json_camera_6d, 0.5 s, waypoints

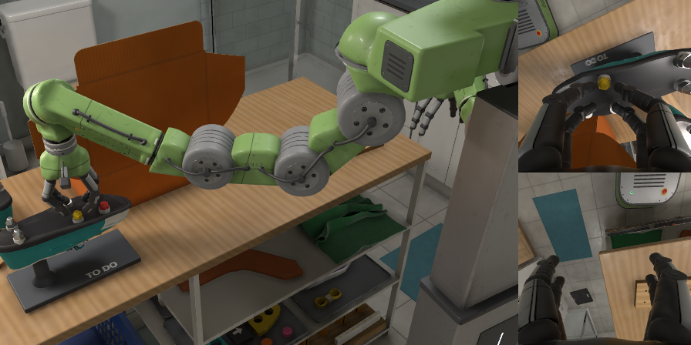R 508 -143 1678, -1 81 59, -88 27 -38, 126, tips 18 -74 147, 18 74 147, -18 74 147, -18 -74 147. L -385 65 1238, -2 77 64, -97 14 -20, 24, tips 19 20 146, 18 -20 147, -18 -19 147, -18 19 147. Base. Camera 982, 1 -81 -59
{"right": {"position": [0.508, -0.143, 1.678], "rotation": [0.468, 0.524, -0.712, -0.884, 0.269, -0.383], "gripper": 0.126, "thumb": [0.018, -0.074, 0.147], "index": [0.018, 0.074, 0.147], "middle": [-0.018, 0.074, 0.147], "ring": [-0.018, -0.074, 0.147]}, "left": {"position": [-0.385, 0.065, 1.238], "rotation": [0.240, 0.629, -0.739, -0.971, 0.137, -0.198], "gripper": 0.024, "thumb": [0.019, 0.020, 0.146], "index": [0.018, -0.020, 0.147], "middle": [-0.018, -0.019, 0.147], "ring": [-0.018, 0.019, 0.147]}, "base": [0.000, 0.000, 0.000]}

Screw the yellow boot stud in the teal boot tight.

{"right": {"position": [0.508, -0.143, 1.678], "rotation": [0.468, 0.524, -0.711, -0.883, 0.270, -0.383], "gripper": 0.126, "thumb": [0.018, -0.074, 0.147], "index": [0.018, 0.074, 0.147], "middle": [-0.018, 0.074, 0.147], "ring": [-0.018, -0.074, 0.147]}, "left": {"position": [-0.398, 0.074, 1.227], "rotation": [0.986, 0.149, -0.078, -0.151, 0.582, -0.799], "gripper": 0.023, "thumb": [0.019, 0.019, 0.146], "index": [0.018, -0.020, 0.147], "middle": [-0.018, -0.020, 0.147], "ring": [-0.018, 0.019, 0.146]}, "base": [0.000, 0.000, 0.000]}
